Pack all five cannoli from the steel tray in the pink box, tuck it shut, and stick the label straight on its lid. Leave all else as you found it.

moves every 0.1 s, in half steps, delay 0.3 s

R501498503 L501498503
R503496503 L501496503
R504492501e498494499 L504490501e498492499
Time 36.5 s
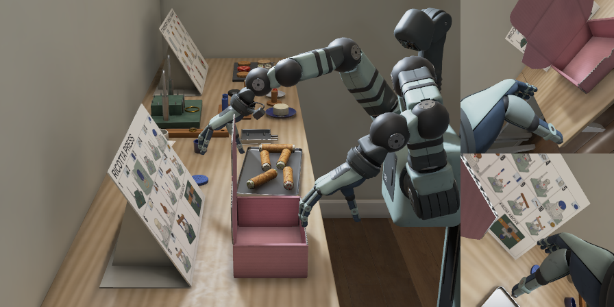C523 R492663644500600501400500504081t513490603i518589604m503590605r489590602e574611683 L544652530500600501600500496080t513510603i518411604m503411605r489410602e594599584

R502484501e498484499 L504482501e498484499
R501474503e498476499 L504474501e498476499
R503468503e498470499 L501468503e498470499
R503460503e498464499 L501460503e498464499
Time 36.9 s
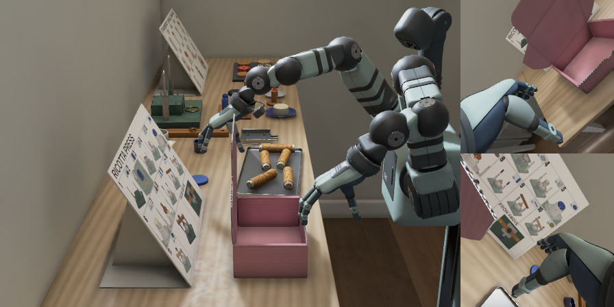C523 R492661644500600501400500504081t513490603i518589604m503590605r489590602e574610683 L544650530500600501600500496080t513510603i518411604m503411605r489410602e594597584

R502454501e499462497 L503454503e499460497
R502448501e500460494 L504448501e503458497
R504452501e499460496 L502450501e503458497
R503454503e499460497 L501452503e499458497
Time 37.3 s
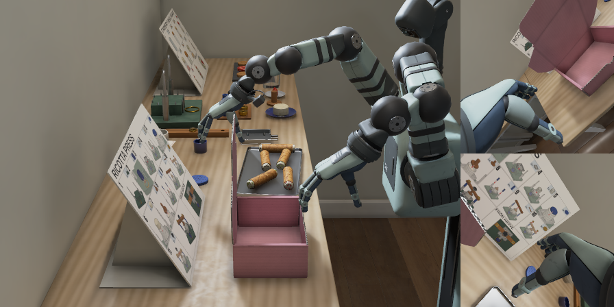C523 R492652644500600501400500504081t513490603i518589604m503590605r489590602e574602683 L544641531500600501600500496080t513510603i518411604m503411605r489410602e594589584

R501458503e499460497 L501456503e496460499
R501458503e499462497 L501460503e498460499
R503458503e498462499 L503458503e498460499
R504460501e498462499 L503460503e496460499
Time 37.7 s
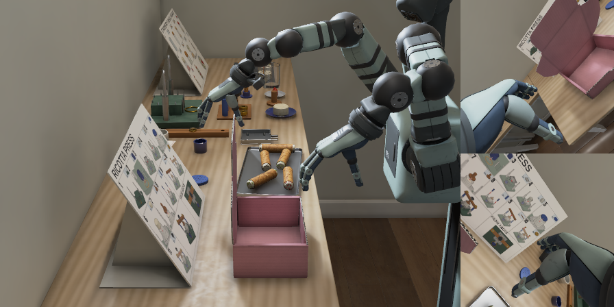C523 R492642644501600501400501504081t513490603i518589604m503590605r489590602e574592682 L544631530500600501600500496080t513510603i518411604m503411605r489410602e595580583

R504458501e498460499 L504458501e498460499
R501460503e496462499 L504458501e496460499
R501458503e499460497 L501456503e498460499
R503458503e499460497 L501458503e498460499
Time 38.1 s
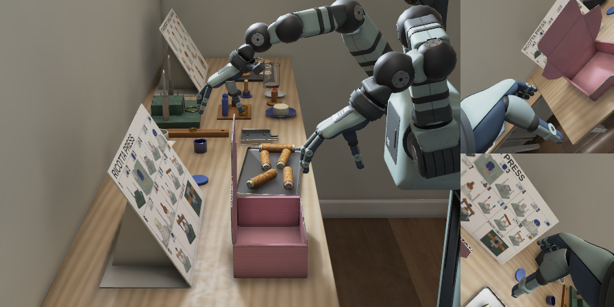C523 R492633644501600501400501504081t513490603i518589604m503590605r489590602e574583683 L544622530500600501600500496080t513510603i518411604m503411605r489410602e595570583

R504456501e499462497 L503456503e499460497
R503458503e496462499 L503458503e498460499
R503460503e496462499 L504460501e496460499
R501458503e499462497 L501458503e499460497
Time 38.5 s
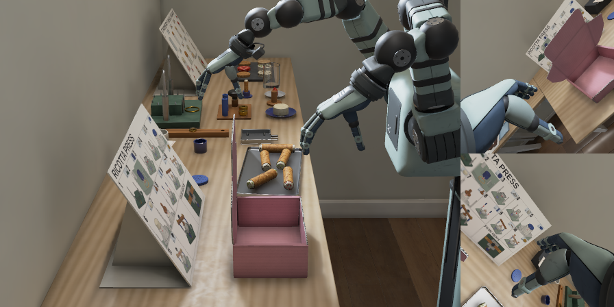C523 R492624644501600501400501504081t513490603i518589604m503590605r489590602e574574682 L544613530500600501600500496080t513510603i518411604m503411605r489410602e595561583

R502458501e499462497 L501458503e499460497
R504456501e499460497 L504456501e498460499
R503458503e498462499 L504456501e498460499
R503460503e498462499 L503458503e496460499
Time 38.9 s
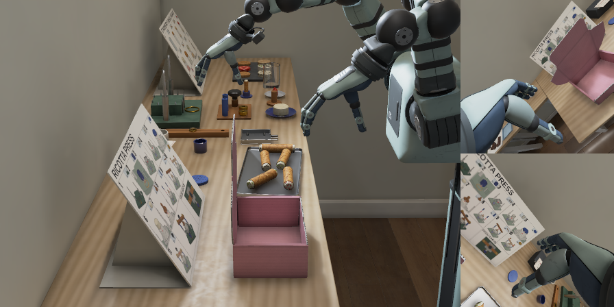C523 R492615644501600501400500504081t513490603i518589604m503590605r489590602e574565682 L544604530500600501600500496080t513510603i518411604m503411605r489410602e595552583

R503460503e496462499 L503460503e496460499
R503460503e496462499 L501460503e496460499
R501458503e499460497 L501456503e498460499
R504456501e499460497 L503456503e498460499
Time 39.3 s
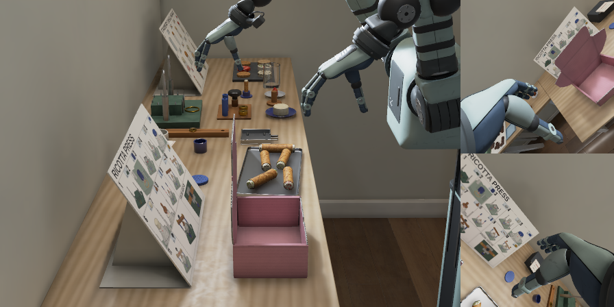C523 R492606644501600501400501504081t513490603i518589604m503590605r489590602e574556683 L544595530500600501600500496080t513510603i518411604m503411605r489410602e595543583

R504458501e499462497 L503458503e498460499
R503458503e496462499 L504458501e498460499
R503458503e496462499 L503458503e499460497
R503458503e499462497 L503458503e496460499
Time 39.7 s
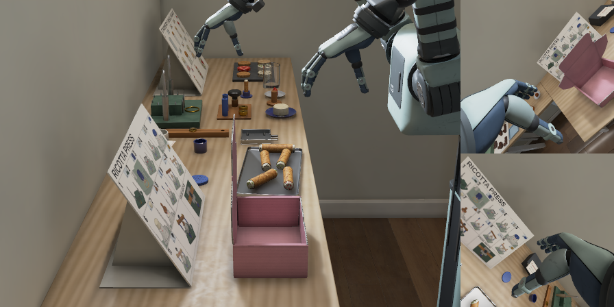C523 R492597644501600501400500504081t513490603i518589604m503590605r489590602e574547683 L544586530500600501600500496080t513510603i518411604m503411605r489410602e595534584

R503462503e498462499 L503462503e494460498
R503470503e496462501 L502468501e492462499
R503480503e496474501 L502476501e494472500
R501486503e496488499 L503486503e496484499
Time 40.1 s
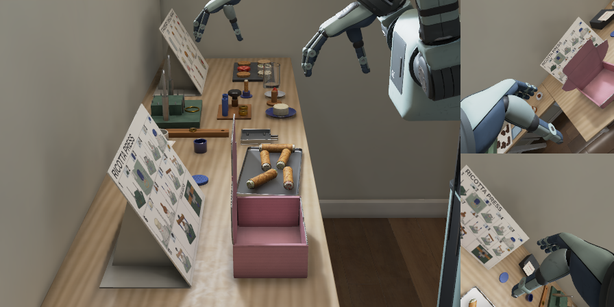C523 R492588644501600501400500504081t513490603i518589604m503590605r489590602e574538683 L544577531500600501600500496080t513510603i518411604m503411605r489410602e594525584

hold
hold
hold
hold
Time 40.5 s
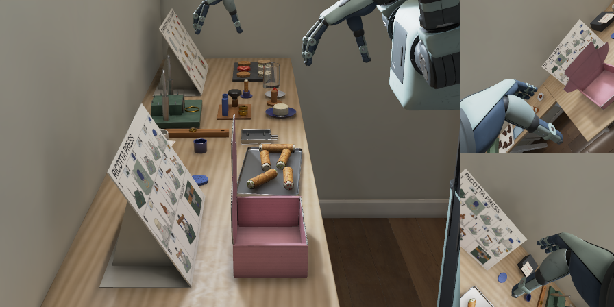C523 R492585644501600501400501504081t513490603i518589604m503590605r489590602e573534683 L544574530500600501600500496080t513510603i518411604m503411605r489410602e594521584

hold
L503496503 B500506500
B499516500
B499527500
B499537501
B498545501
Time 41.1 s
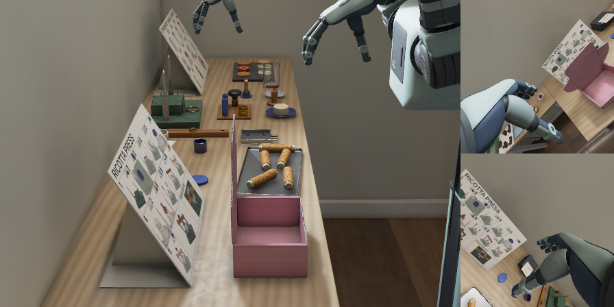C523 R492585644501600500400501504081t513490603i518589604m503590605r489590602e574534680 L544573530500600500600500496080t513510603i518411604m503411605r489410602e594521581

B498550501
B498551501
B498551501
B498548501
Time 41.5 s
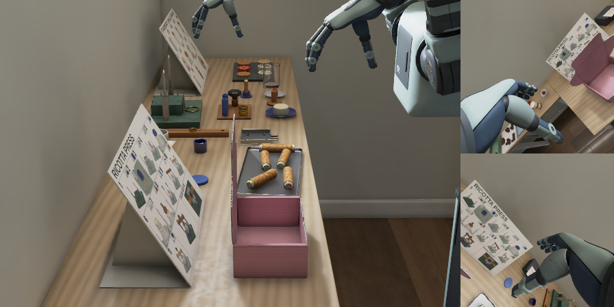C523 R492585625501600501400501504081t513490603i518589604m503590605r489590602e574534661 L545574511500600501600500497080t513510603i518411604m503411605r489410602e594521562

B498542500
B498534500
B499525501
B500515501
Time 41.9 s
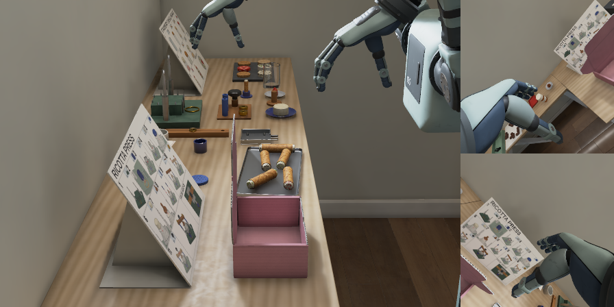C523 R492585602501600501400501504081t513490603i518589604m503590605r489590602e574534640 L545574489500600501600500497080t513510603i518411604m503411605r489410602e594521541

hold
hold
hold
hold
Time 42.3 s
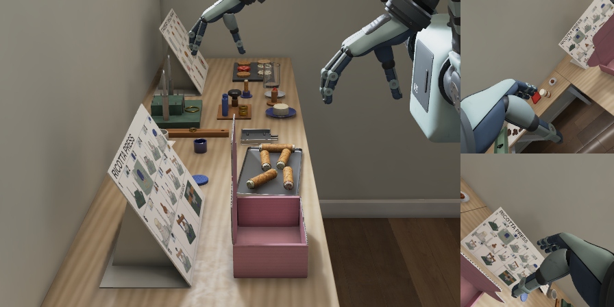C523 R492585592500600501400500503081t513490603i518589604m503590605r489590602e574534633 L546574479500600501600500497080t513510603i518411604m503411605r489410602e595521534

hold
hold
hold
hold
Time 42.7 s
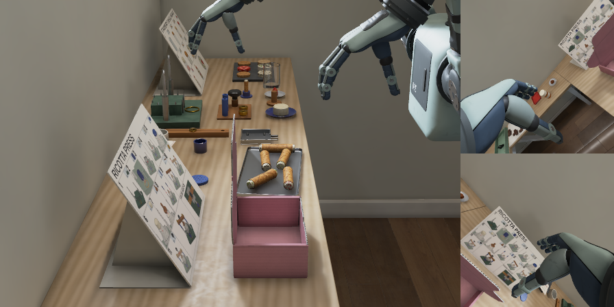C523 R492585594501600500400501504081t513490603i518589604m503590605r489590602e574534633 L545574481500600500600500497080t513510603i518411604m503411605r489410602e594521533

hold
hold
hold
R497500508
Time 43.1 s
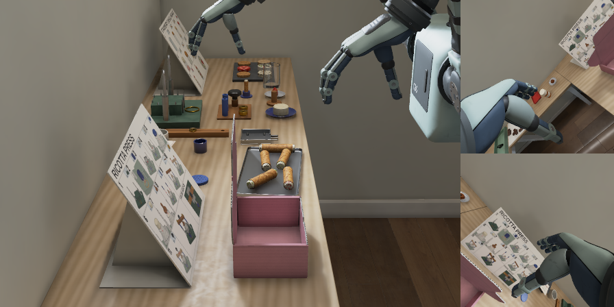C523 R492585593501600501400501503081t513490603i518589604m503590605r489590602e574534633 L545574479500600501600500497080t513510603i518411604m503411605r489410602e594521534

R487506523499500502500
R476512544500500506500
R467518567499500508500
R461528584497502508500
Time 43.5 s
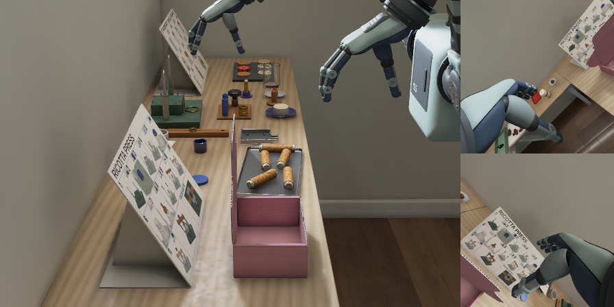C523 R492585594500600501400500503081t513490603i518589604m503590605r489590602e573534634 L545574480500600501600500497080t513510603i518411604m503411605r489410602e594521533

R458540598495502509500
R460552607494502511500
R467566616494504511500
R476580621492506510500
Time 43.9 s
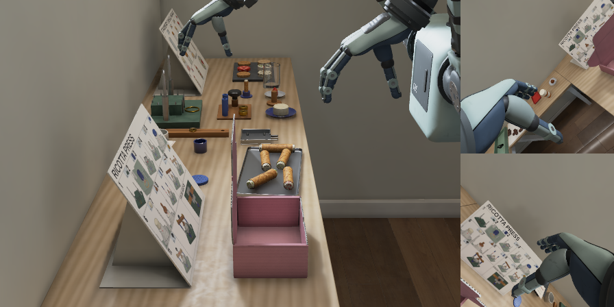C523 R483591609495600499400495504081t513490603i518589604m503590605r489590602e569535647 L545574480500600501600500497080t513510603i518411604m503411605r489410602e594521534

R490592622490506509500 L504498501
R506606625488508509500
R523608625488512509500
R541606629492512505500
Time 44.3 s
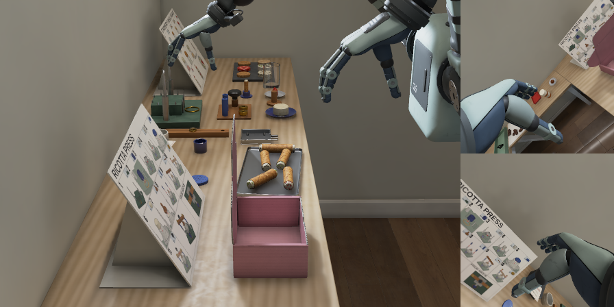C523 R477604630489599495401489507081t513490603i518589604m503590605r489590602e567540663 L545574480500600501600500497080t513510603i518411604m503411605r489410602e595521533

R560596634502508501500
R577586640514504497500
R590576639522496493500e561536579
R598574623524490487500e565538572
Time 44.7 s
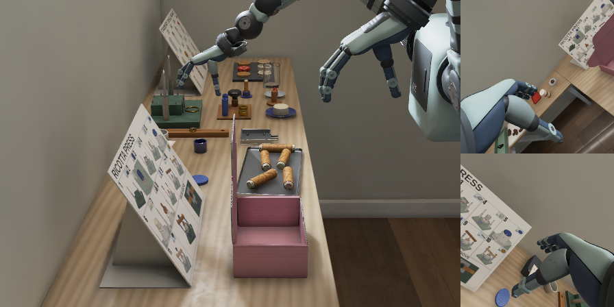C523 R482631661483598489403484516081t513490603i518589604m503590605r489590602e572552691 L545574480500600501600500497080t513510603i518411604m503411605r489410602e595521533

R599576597523488485500e561538560
R592570569518486485500e553536547
R584564545514486486500e546536538
R570556525510488489500e538534531
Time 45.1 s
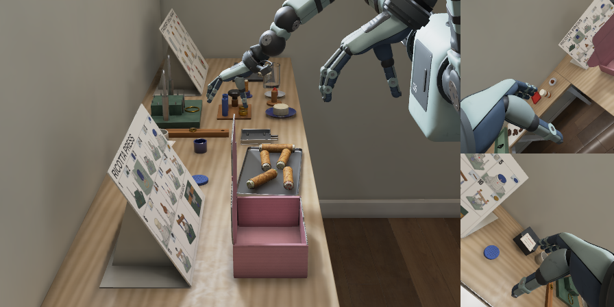C523 R503648689489599503401489510081t513490603i518589604m503590605r489590602e586561707 L546574480500600501600500497080t513510603i518411604m503411605r489410602e595521533

R555544513508490490500e528532523
R541530504503492492500e519520513
R525516501501494496500e511510506
R509504499
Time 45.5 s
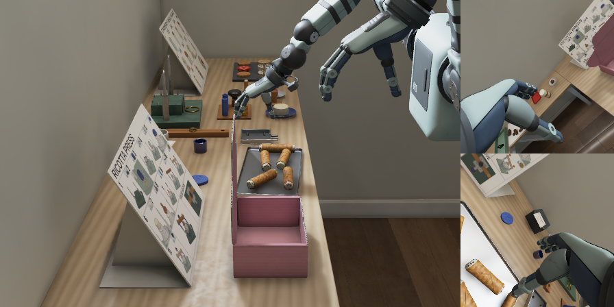C523 R519662698497599511400497500081t513490603i518589604m503590605r489590602e595568715 L545574480500600501600500497080t513510603i518411604m503411605r489410602e594521533

hold
R503498499
hold
R503500499t500501500i500499500m500499500r500499500
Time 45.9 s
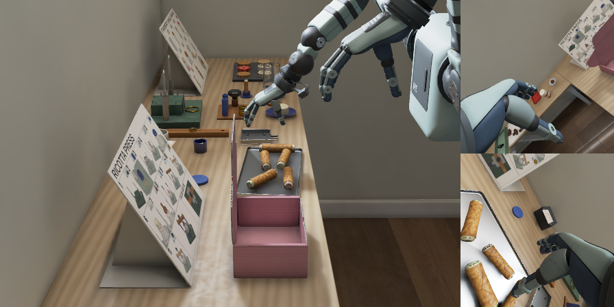C523 R523665699499599512400500496081t513490603i518589604m503590605r489590602e597570716 L545574480500600501600500497080t513510603i518411604m503411605r489410602e594521533

R501508496t500504501i500496501m500495500r500495500
R502516494t500508501i500493501m500492500r500492500
R502520494500498500500t500510501i500490501m500490500r500490500
R500522494t500511500i500489500m500489500r500490500
R500522494500498500500t500511500i500490500m500489500r500490500
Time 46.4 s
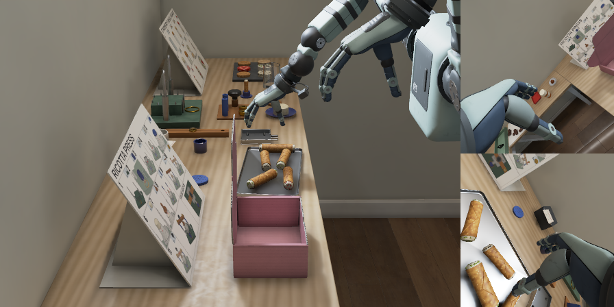C523 R524667698499599512400500496081t513492604i518586605m503586605r490586602e596571716 L545574480500600501600500497080t513510603i518411604m503411605r489410602e594521533

R502522494500498500500t500510500i500491500m500490500r500490500
R502522494500498500500t500505500i500498500m500498500r500494500
R502524494500498500500t500501500m500499500r500499500
R502524494t500502500i500498500m500498500r500499500
